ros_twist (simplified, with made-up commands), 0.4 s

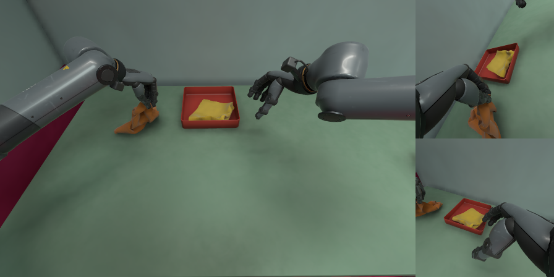R 562 -139 191, -1 47 -88, 100 0 0, 70, tips 17 3 124, 27 90 125, 6 90 125, -16 90 121. L 630 187 139, 3 -4 -100, -77 64 -4, 0, tips 17 -38 125, 24 -52 125, 6 -50 126, -13 -48 121. Base. Head 0 49. Camera 128 0 535, 66 0 -75, 0 -100 0

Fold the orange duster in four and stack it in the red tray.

right_twist: {linear: {x: 0.000, y: 0.000, z: 0.000}, angular: {x: 0.00, y: 0.00, z: 0.00}}
right_gripper: {position: 0.070}
right_thumb: {thumb_x: 0.000, thumb_y: 0.000, thumb_z: 0.000}
right_index: {index_x: 0.000, index_y: 0.000, index_z: 0.000}
right_middle: {middle_x: 0.000, middle_y: 0.000, middle_z: 0.000}
right_ring: {ring_x: 0.000, ring_y: 0.000, ring_z: 0.000}
left_twist: {linear: {x: -0.025, y: 0.012, z: 0.138}, angular: {x: -0.10, y: -0.14, z: 0.12}}
left_gripper: {position: 0.000}
left_thumb: {thumb_x: 0.000, thumb_y: 0.000, thumb_z: 0.000}
left_index: {index_x: 0.000, index_y: 0.000, index_z: 0.000}
left_middle: {middle_x: 0.000, middle_y: 0.000, middle_z: 0.000}
left_ring: {ring_x: 0.000, ring_y: 0.000, ring_z: 0.000}
cmd_vel: {linear: {x: 0.000, y: 0.000}, angular: {z: 0.000}}
head: {pan: 0.00, tilt: 0.00}
